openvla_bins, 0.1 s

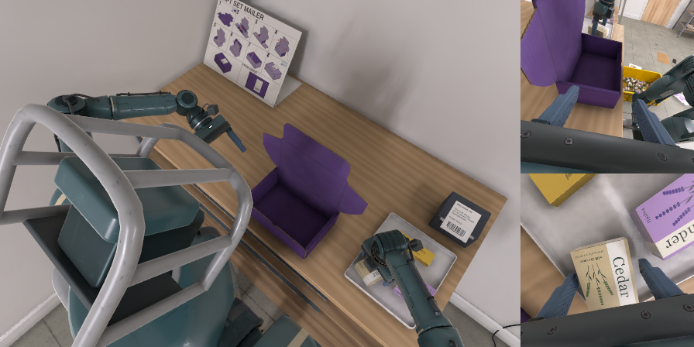R 331 269 942, 14 49 86, 44 74 -50, 88. L -86 -48 981, 64 76 8, -68 62 -38, 80. Base. Camera 1811, -2 -55 -84

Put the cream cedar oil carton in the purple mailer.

128 128 128 128 128 128 193 128 128 128 128 128 128 186 128 128 128
